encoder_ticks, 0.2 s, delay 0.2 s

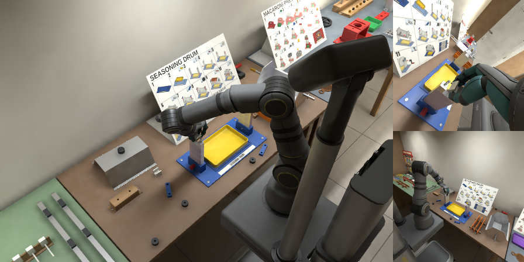R joints -18 12 15 110 -39 84 139, 396 74 176, 7 -9 -99, -2 -100 9, 18, tips 12 24 104, 20 54 106, 6 54 106. Torso joints 519. Base. Camera -234 685 1116, 50 -48 -72, -70 -71 -1
1840,2186,2217,3302,1606,3007,3627,18,12,24,104,20,54,106,6,54,106,519,0,0,2048

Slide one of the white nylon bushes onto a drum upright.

1874,2235,2208,3225,1674,3052,3515,3,14,44,97,18,43,101,5,45,102,519,0,0,2048
